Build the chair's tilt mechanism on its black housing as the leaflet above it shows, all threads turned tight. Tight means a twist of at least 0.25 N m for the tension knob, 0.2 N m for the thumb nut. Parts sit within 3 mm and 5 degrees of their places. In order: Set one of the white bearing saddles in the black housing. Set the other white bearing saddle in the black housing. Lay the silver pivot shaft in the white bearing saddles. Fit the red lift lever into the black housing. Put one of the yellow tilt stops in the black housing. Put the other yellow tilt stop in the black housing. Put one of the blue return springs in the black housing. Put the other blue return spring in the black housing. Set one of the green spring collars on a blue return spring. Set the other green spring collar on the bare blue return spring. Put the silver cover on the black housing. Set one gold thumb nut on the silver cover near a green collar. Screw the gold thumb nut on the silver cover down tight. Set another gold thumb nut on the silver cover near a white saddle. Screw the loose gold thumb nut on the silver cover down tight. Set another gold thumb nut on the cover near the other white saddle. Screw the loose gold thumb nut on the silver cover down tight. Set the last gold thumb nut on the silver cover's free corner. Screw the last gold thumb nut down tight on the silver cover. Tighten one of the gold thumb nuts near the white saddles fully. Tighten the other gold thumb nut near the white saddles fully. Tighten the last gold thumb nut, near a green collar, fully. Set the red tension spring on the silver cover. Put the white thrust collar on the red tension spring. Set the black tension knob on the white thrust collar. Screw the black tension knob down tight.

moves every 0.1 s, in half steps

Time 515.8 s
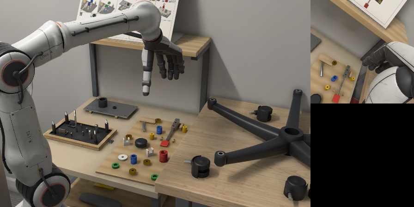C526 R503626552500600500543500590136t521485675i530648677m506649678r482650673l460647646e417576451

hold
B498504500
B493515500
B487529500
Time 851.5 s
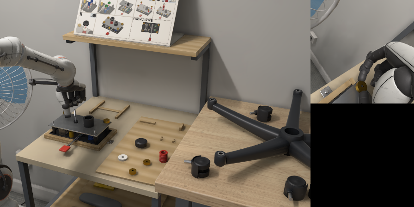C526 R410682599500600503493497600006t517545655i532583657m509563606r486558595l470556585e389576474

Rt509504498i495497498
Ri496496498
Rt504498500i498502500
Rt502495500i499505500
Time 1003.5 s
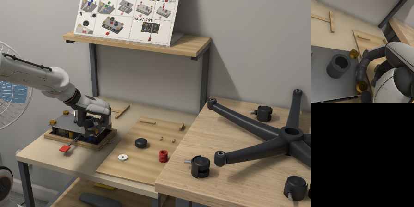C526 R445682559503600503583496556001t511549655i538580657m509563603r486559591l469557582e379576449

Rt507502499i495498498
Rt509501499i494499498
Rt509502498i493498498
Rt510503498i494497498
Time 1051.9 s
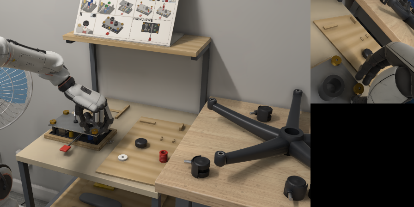C526 R444676560501600500600499501035t522539676i533595678m509595678r486557594l470555584e385575462

R500502497502464501500
R498502496501462498500t498498500
R498504499501464498500
R498504499500464500500i500499500
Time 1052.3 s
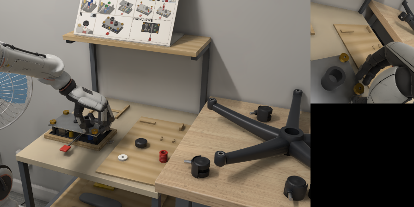C526 R444676560501600500596499529036t521537676i533596678m509595678r486557594l470555584e382575454

R500506497500464500500t500503500i500499500m500498500r500501499l500500499
R498506496502466501500t501508499i500497500m500497499r500500496l500500496
R497506497502470501500t501509498i500497499m500497499r500500496l501501496
R498506499500478500500t500497501i501500501m500502501r500500502l500500502
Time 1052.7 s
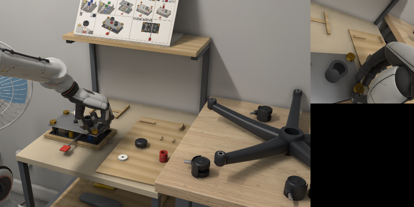C526 R444677559501600501586499551027t522545675i533594677m509592677r486557590l470556581e380576449

R498506499499484502500m500503501r500500503l500500503
Ri501502501
Rl501500501
Rt500506500i500495500m500495500
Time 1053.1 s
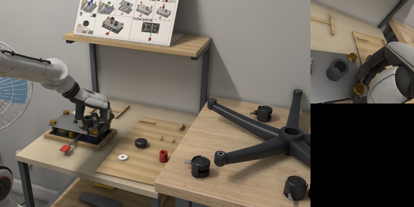C526 R444676559501600501583499555035t521538677i534594678m509595678r486557593l470555584e379576448

Ri500496500
Rt500506500i500495500m500495500
R498508499499500502500t500505500i500494500m500495500
Rt500505500m500495500
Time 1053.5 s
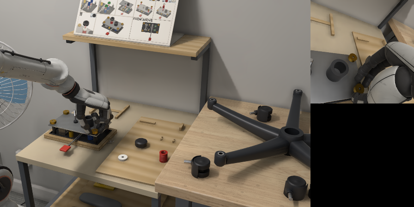C526 R444676560501600501583498555022t522546677i534590679m509587678r486557593l470555585e379576448

Rt500500499i500499500m500495500
Rt500500499m500499500
Rt501514496i499492498m500495497r500500499l500500499
Rt502527492i498486496m499489495r500500496l500500496
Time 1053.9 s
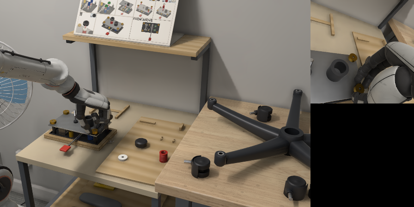C526 R444676560501600501583498555016t521548676i533585678m509585677r486557593l470555584e379576448

Rt504536487i497482494m499484493l501500496
Ri498487495m499484493r500500496l501501496
Rt504533487i498487495r500500496l501501496
Rr500500496
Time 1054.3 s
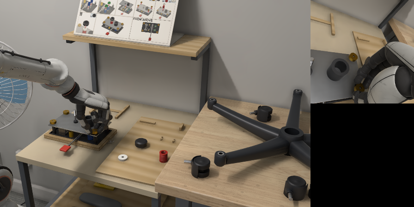C526 R444677559501600501583499555013t521550676i533584677m508585677r486557587l470556578e379576448

Rr500501496l500501497
Rr499501496l500501497
R501506498499508502500
R500506500499520502500r499501497l500501497
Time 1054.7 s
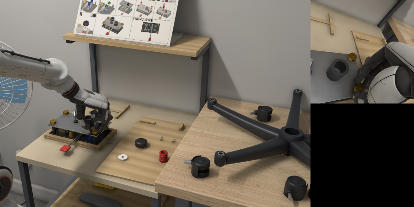C526 R444677559501600501585499552013t521550676i534583677m508585677r486557583l470558575e379576448

R500506500499530502500
R501506498499532502500
R501506498499534502500m500483492r500502499l500501499
R501506498499534502500
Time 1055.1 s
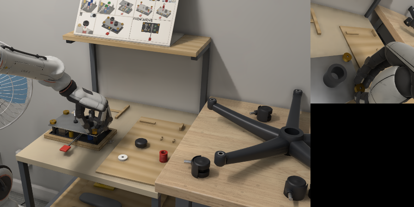C526 R443677560501600501595499531013t516550676i534583677m509586677r486559581l469559573e381575452

R501506498499534502500t510533487r500502499
R503506497499534502500
R501500498500498500500t515533487i497489496m498481492r499502499
hold
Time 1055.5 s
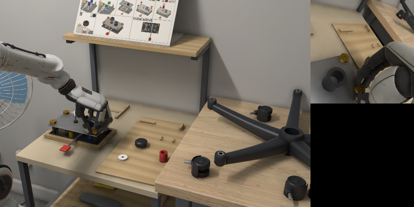C526 R443677560501600500597499525013t514550676i534582676m509586677r485561580l469559572e383575455

Rt517533487
hold
hold
Rt518534487
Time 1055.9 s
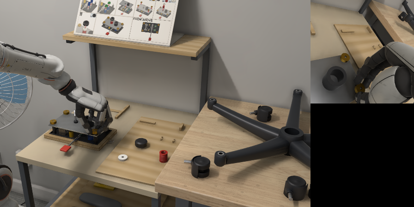C526 R444677560501600500597499526013t514550676i534582677m509586677r485561580l469559572e382575455

hold
Rt517530489i497490497m499483493
Rt508514496i499496499m500492497
Rt500499500i500500499m501500500
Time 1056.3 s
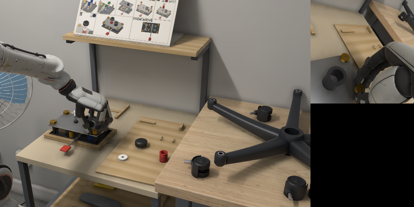C526 R444677560501600500597499526014t514549676i534582677m509587678r485561580l469559572e382575455

Rt500499500i500501500m500501500
Rt500499500i500502500m500501500
Rt500499500i500502500m499502500
Rt500497500i500504500m500504500
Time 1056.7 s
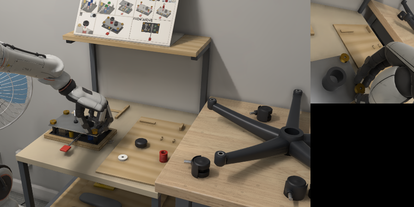C526 R444677560501600500597499524019t514547676i534585677m508589677r485561580l469559572e382575455

Rt504488500i500512500m500511500r501497504l501497504
Rt506490500i500514501m500512500r500498504l500498504
Ri499514501m500506500r500498509l501498508
Rt503499500i499510501m500498500r500499507l501499506
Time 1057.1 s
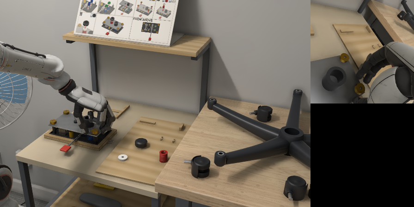C526 R444677560501600501597499524042t519537676i533600677m509600677r486558587l469556579e382575455

R500500500r500499503l501500503
Ri500503501r500500503l501500502
Rt501500500r500500503l500500502
Ri500500501l500500502
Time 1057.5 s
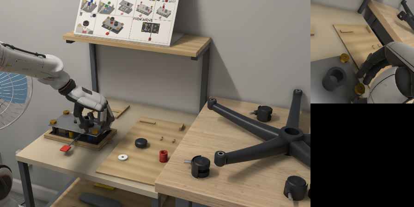C526 R443676560501600501597499524041t521537676i533602678m509596677r486558592l469556583e382575455

Rt501500501i500499501r500500502l501500502
Ri501498501r500499502
R501490498i501498500l501499501
R498476499t501504499i500496499m500499500
R497462500t500500499i500496499m500500501
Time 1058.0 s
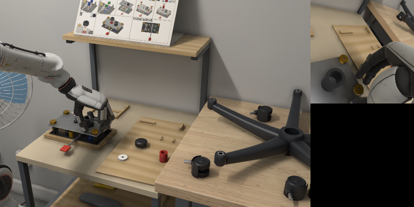C526 R443674560501600501597499524039t521537677i534599678m509596677r486557594l470555584e382575454

R496456502500498500500t500499500i500497500
R479454508500480500500
R453456517499454502500i500499500
R441462522500438500500
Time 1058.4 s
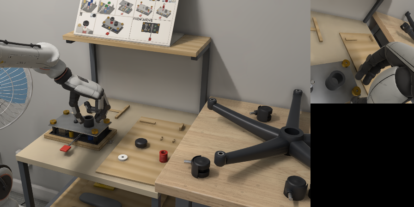C526 R438665562501600500592499540039t521537677i534596678m509596678r486557594l470555584e380576448

R441476522502434501500
R445486521500434503500
R450490517500436503500
R454492516503440503500
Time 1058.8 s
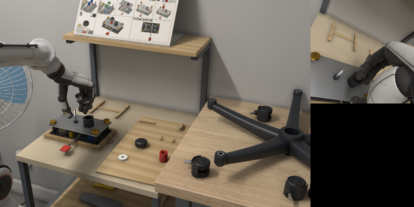C526 R426661567501600499562500579039t521536677i534596678m509596678r486557594l470555584e378577441

R457494516503442503500
R460494515503444503500
R459496517502444504500
R457498518502444504500
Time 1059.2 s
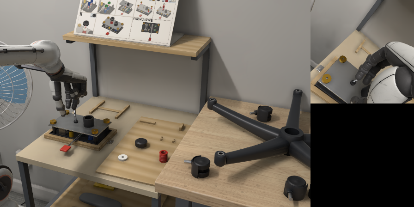C526 R416660570501600500523500597039t521536677i534596678m509596678r486557594l470555584e377577441

R452504519502440504500
R446510519502438504500
R447524520502440504500
R452546519500448503500
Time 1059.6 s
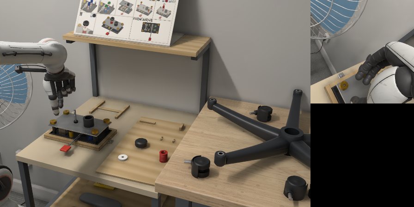C526 R405662574501600500478500597039t521536677i534596678m509596678r486557594l470555584e380576449

R464556514500464503500
R482550505502484504500
R496532499
hold
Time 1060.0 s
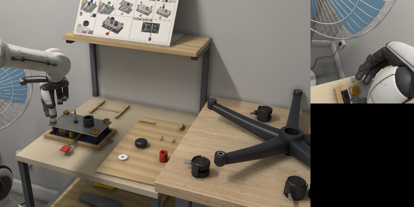C526 R400672576501600500461500592038t521536677i534596678m509596678r486557594l470555584e383575456

R501502498
R501500498
hold
hold
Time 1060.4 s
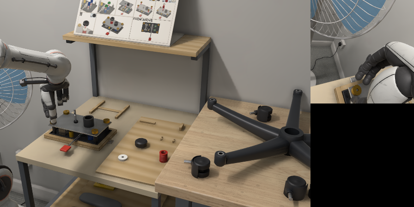C526 R400673576500600500462500592038t521536677i534596678m509596678r486557594l470555584e383575456

R501502498t500501500m500499500
R500508500500498500500i500499500
R502514501
R502516501498498499500
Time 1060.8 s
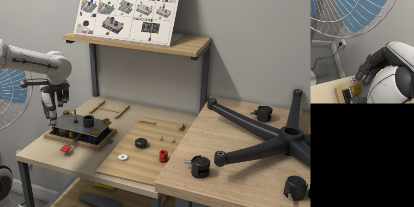C526 R400674576500600500461500592037t521537677i534595678m509596678r486557594l470555584e383575457

R501514498
R501508498500498500500
hold
hold
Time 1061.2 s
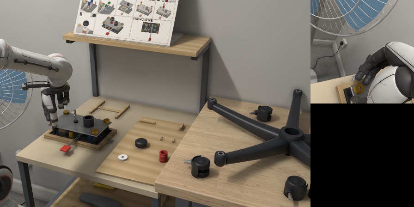C526 R401677576500600500460500592037t521537677i534595678m509595678r486557594l470555584e384575458

hold
Rt500505500i500495500m500494500
hold
Rt500505500i500495500m500498500
Rt500504500i500495500m500502500
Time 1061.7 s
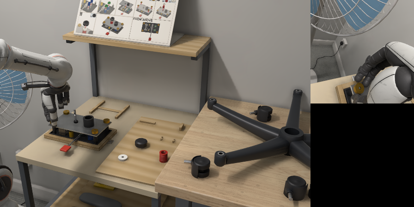C526 R401677576500600500460500592027t521542677i534590678m509590678r486557594l470555584e384575458

Rt500504500i500495500
R500500500t500504500i500495500
Rt500504500i500499500
R501500498t499500500i500498500m500499500
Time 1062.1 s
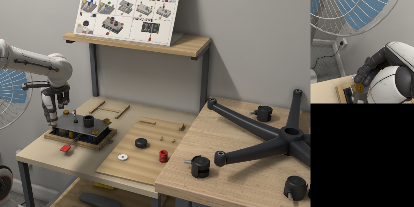C526 R401677577500600500460500592022t521546677i534586679m509592678r486557594l470555584e384575458

Rt501512497i499493498m500494498r500501498l500501498
Rt502524491i498486495m500488495r500500496l501500496
Rt504533487i497482493m500485494r500500496l501501496
Rm499489495r500500496l501501496
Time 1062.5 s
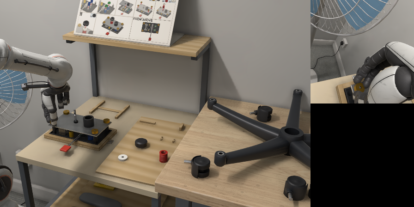C526 R401677576500600500460501592014t521550676i535584678m509586676r486557590l470556580e384575458

Ri496483494m499489496r500500496l501501496
Ri496483494r500501496
Rr500501496l500501497
Rt505531488r500501496l500501497
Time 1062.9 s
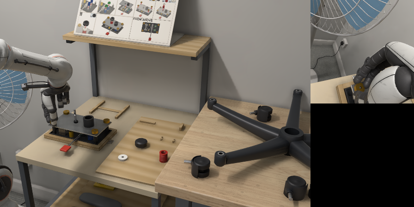C526 R401677576500600500460500591013t520550676i534584678m508586676r486558584l470558576e384575458

hold
R502498501500508500500r499501497l500501497
R502498501500520500500
R499498502500530500500t506531488r499502498l500501498
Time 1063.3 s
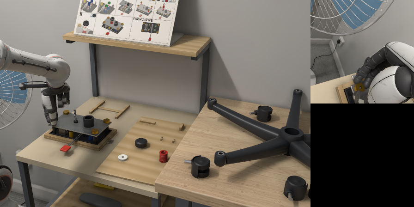C526 R400677576500600499468501595013t520550676i534584678m508586676r486558581l469559573e383575457

R500500500501532498500
R500500500501532498500
R500500500500532500500m500488495r500502499
R500500500500532500500
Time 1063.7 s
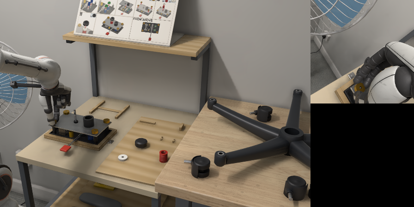C526 R400677576500600500492500600014t519550676i535583678m508586676r486561580l469559572e382575451

R502500501500532500500
R502500501500532497500
R502500501500532497500t509531488
R503500500498534499500
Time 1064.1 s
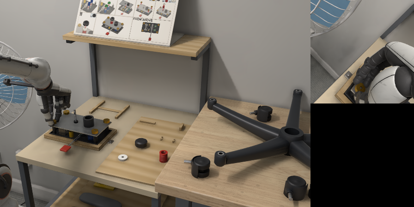C526 R399677576500600500515500599014t517550675i535582677m509588677r486561580l469559572e382576448

R503500500498532499500t511532488
R504500501500532497500
R506500500500534497500t507530488m499484494
R507500498498534499500
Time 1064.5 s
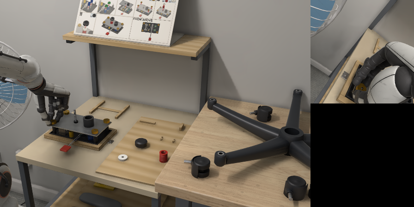C526 R398677577500600500538500593012t521551676i534579677m509589677r486561580l469559572e383576448

R510500498498532499500
R510502498498528499500i497490496m499482493
R508502497498522499500
R508500497498516499500
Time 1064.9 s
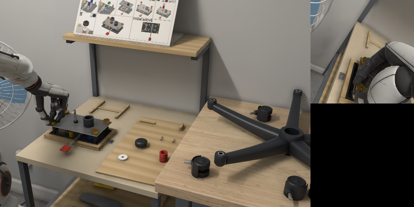C526 R399677577500600500553500585012t522551676i534579677m508589677r486561580l469559572e384576449

R508500497498512499500
R508502497498512499500
R508500497498512499500
R510500495497514500500
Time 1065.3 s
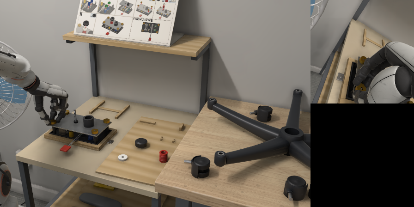C526 R399677577500600500559499580012t521551676i534579677m508589677r486561580l469559572e384575450

R510502495497514500500
R510502495498512499500
R510500495500512500500
R510500495500514500500
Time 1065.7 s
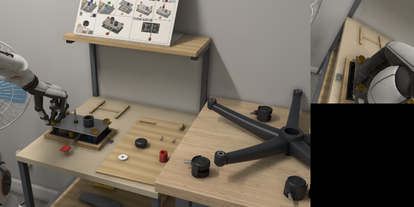C526 R399676578500600501565499576012t521550676i534579677m508589677r486561580l469559572e384575452

R508500497498514499500
R508500497498510499500
R510500495497506500500m500482492
hold
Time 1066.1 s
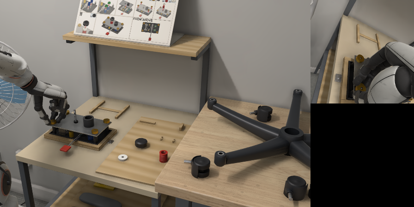C526 R399677578500600500569500572012t520550676i534579677m508589677r486561580l469559572e384575453

hold
R501498498500500500500
hold
hold
hold
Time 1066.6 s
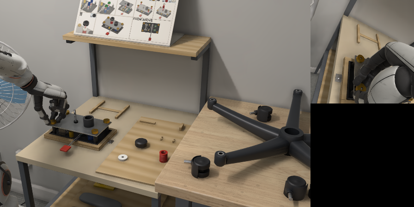C526 R398677578500600501569499573012t520551676i534579677m508589677r486561580l469559572e384575453

R501498498500500500500
hold
Rt509530488i497491496m500481491
hold
Rt509529489
Rt504514495i499495498m499491496
Rt499500500i501500500m499500500r501500500l499500500
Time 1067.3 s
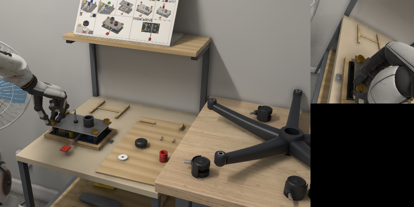C526 R398677578500600501568499573013t520550676i534579677m508590677r486561580l469559572e384575453

Rt500499500i500501500m500501500
Rt501499500i500502500m500501500
R501500498t501499500i500502500m500501500
Rt501497500i500503500m500503500r499500500l501500500
Rt501489500i500513500m500510500r499498505l502497503
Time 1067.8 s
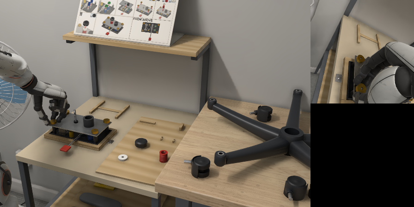C526 R398676578500600501569499573019t520547676i534583677m508593677r487561580l468559572e384575453

Rt501489500i500513501l502496505
Rr500496506l500499506
Rt501498501m501503501r500498507l500499505
Ri500503501m501500501r500499506
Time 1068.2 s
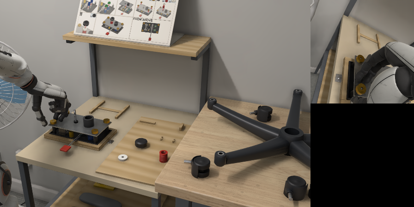C526 R398676578500600501569499573040t521536676i534594678m509602678r486557588l469556579e384575453

Rm500499500r500501505l501500502
Ri499502501m500498500r500500503l501500502
Rr500500503l501500502
Rt500501500i500501500l501500504
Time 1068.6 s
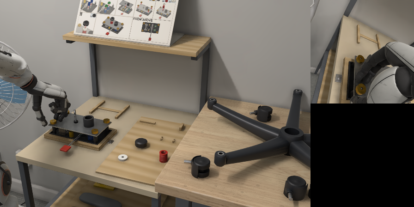C526 R398676578500600501569499573040t521537677i533596678m509600678r486557593l470555582e384575453

R501500498500498500500i501500500m500495500
R500500500497494500500l500500502
R500500500497484500500i500499500
R501500498499474502500
